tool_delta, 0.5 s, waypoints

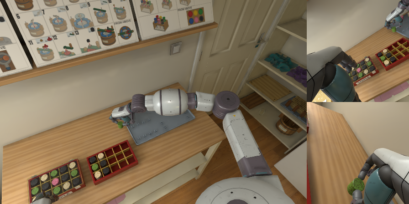R -194 939 642, -5 100 2, -95 -5 29, 16, tips 25 32 134, 26 82 135, 9 55 81. L -308 693 92, 1 100 1, 48 0 -88, 119, tips 21 14 152, 30 -130 154, 6 -130 154. Base. Camera 1024, 1 75 66, 100 -1 0

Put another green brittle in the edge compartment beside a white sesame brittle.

R643500501500500500496t500502499i501496499m500500500 L500500500 B500500500
